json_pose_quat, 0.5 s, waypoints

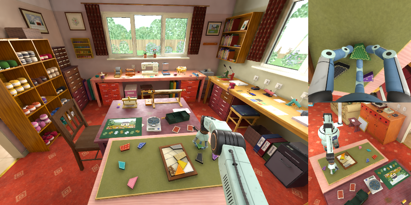R 644 -233 33, 1 0 -100, -13 -99 0, 37, tips 0 -26 147, 22 13 147, -23 14 147. Base. Head -6 30. Camera 59 201 794, 86 -9 -50, -10 -99 0
{"arm": {"position": [0.644, -0.233, 0.033], "rotation": [0.001, 0.998, -0.066, 0.003], "gripper": 0.037, "thumb": [0.000, -0.026, 0.147], "index": [0.022, 0.013, 0.147], "middle": [-0.023, 0.014, 0.147]}, "base": [0.000, 0.000, 0.000], "head": [-0.102, 0.521]}

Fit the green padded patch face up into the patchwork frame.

{"arm": {"position": [0.641, -0.229, 0.046], "rotation": [0.001, 0.999, -0.033, 0.016], "gripper": 0.021, "thumb": [0.000, -0.021, 0.145], "index": [0.017, 0.010, 0.145], "middle": [-0.020, 0.011, 0.145]}}
